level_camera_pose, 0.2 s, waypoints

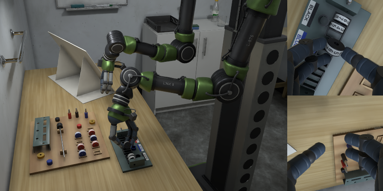R -178 600 1194, -17 95 -28, 36 -20 -91, 27, tips 0 -23 146, 12 21 146, -12 22 146. L -61 647 854, 17 96 -21, -77 0 -64, 15, tips 0 16 144, 12 -19 147, -12 -12 144. Base. Camera 710, 0 47 88, 100 -1 0
R456650548483595472536480409027t500500500i500500500m500500500 L485662463517596479423500436015t500500500i500500500m500500500 B500500500

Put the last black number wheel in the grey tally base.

L487662463519596478424500435000t500495498i500509497
